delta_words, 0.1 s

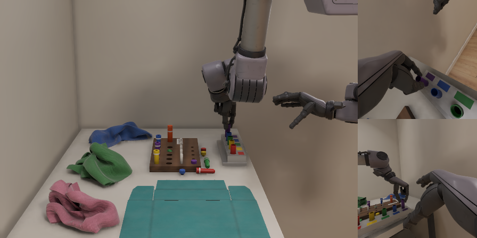R 360 401 1618, -89 44 -6, -36 -62 70, 96, tips 15 -12 123, 26 105 124, 5 106 125, -16 106 122, -40 102 103. L 172 455 1654, 0 100 0, -43 0 -90, 5, tips 15 -32 124, 21 -59 126, 5 -44 67, -12 -42 59, -28 -39 54. Base. Camera 533, 0 25 97, 100 0 0

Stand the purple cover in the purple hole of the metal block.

R right 0t500500500i500500500r500500500 L left 1 down 6 tipaway 1 close 5t502494499i500506498m500500500r500500500l500500500
